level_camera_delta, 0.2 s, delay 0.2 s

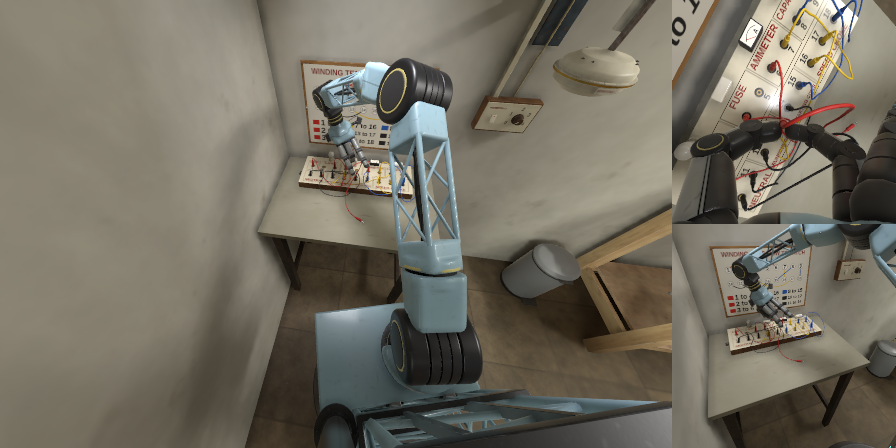R 67 649 834, 36 92 -12, 28 -23 -93, 3, tips 0 -15 159, 30 127 155, 0 11 161, -30 100 174. Base. Camera 787, 0 81 59, 100 0 0

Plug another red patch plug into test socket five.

R513538529525480503497t500514490i500499500m500478484r500524483 B500500499
